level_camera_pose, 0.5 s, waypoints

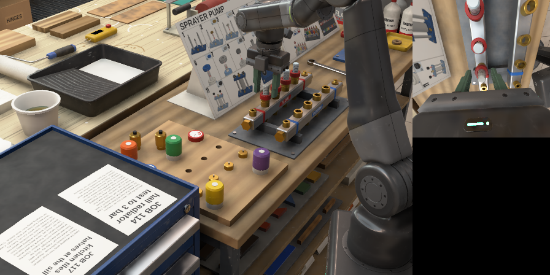R 171 731 1438, 0 100 0, 82 0 -58, 45. Base. Camera 846, 0 53 85, 100 0 0
R543683610500600500582500442045 B500500500

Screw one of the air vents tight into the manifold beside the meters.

R531666603500600500585500447045
